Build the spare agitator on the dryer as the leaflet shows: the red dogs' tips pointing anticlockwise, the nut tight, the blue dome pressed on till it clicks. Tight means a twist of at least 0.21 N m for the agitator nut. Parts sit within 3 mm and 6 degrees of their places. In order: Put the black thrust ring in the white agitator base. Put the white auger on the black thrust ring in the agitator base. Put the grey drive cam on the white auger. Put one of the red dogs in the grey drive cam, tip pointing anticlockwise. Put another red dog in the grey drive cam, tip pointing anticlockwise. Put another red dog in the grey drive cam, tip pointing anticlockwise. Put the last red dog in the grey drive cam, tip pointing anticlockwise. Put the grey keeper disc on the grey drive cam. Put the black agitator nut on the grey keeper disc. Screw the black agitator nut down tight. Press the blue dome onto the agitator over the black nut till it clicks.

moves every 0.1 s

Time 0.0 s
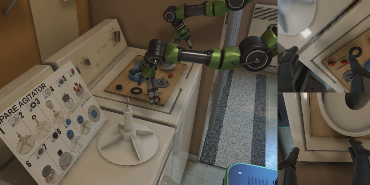C534 R562676614500600500404500527126t500425646i512574647m488574647e622590589 L509667498498600501461499592126t500575645i512426647m488426647e602605466

R503498499 L501499500
hold
hold
hold
L502499499
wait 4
R502499499500501501500t500501500i500499500m500499500 L501497500t500499500i500501500m500501500
R498500498501506503500t500509500i500491500m500491500 L501488500t500491500i500509500m500509500
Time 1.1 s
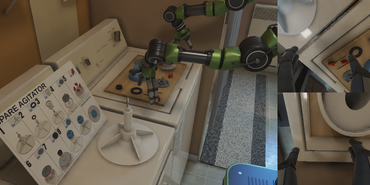C534 R562676614500600500404500527126t500425646i512573647m488573647e622590589 L509667497498600501461499592126t500575645i512426647m488426647e602605466

R494501496501512506500t500512500i500488500m500488500 L502478499500500501500t500488500i500512500m500512500
R490502493502521510500t500511500i500489500m500489500 L506470495501500504500t500489500i500511500m500511500
R488503489501530514500t500510499i500490499m500490499 L510469488501500507500t500489500i500511500m500511500
R491497484500537516500t500511500i500489500m500489500 L517476479502500513500t500489500i500511500m500511500
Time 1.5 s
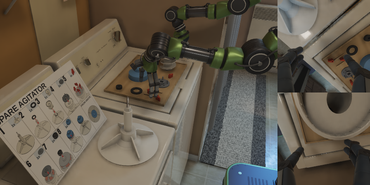C534 R558677612490599503412490547104t500439646i512560647m488560647e627596588 L510658496494600501461497592104t500561646i512440647m488440647e606608465

R497490479498540516500t500511500i500489500m500489500 L524484470502500518500t500489500i500511500m500511500
R503482474496542515500t500512500i500488500m500488500 L532491461502500521500t500489500i500511500m500511500
R507477471493543514500t500511500i500489500m500489500 L536494453502500521500t500489500i500511500m500511500
R509473468491544512500t500511500i500489500m500489500 L538497448500500519500t500489500i500511500m500511500
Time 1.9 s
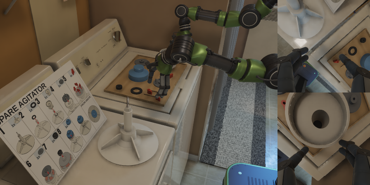C534 R557672605475597509449479583076t500453646i512546647m488546647e643611582 L518654484472596504463485592077t500548646i512453647m488453647e625620458

R509472466489544509500t500511500i500488500m500488500 L539499445499499515500t500489500i500511500m500511500
R506473463487544506500t500507500i500494500m500494500 L539500444497499511500t500488500i500512500m500512500
R503474460486544503500t500508499i500494499m500494499 L539500444496499508500t500488500i500512500m500512500
R499478456486544500500t500503500i500497500m500497500 L538501444495499505500t500499500i500501500m500501500
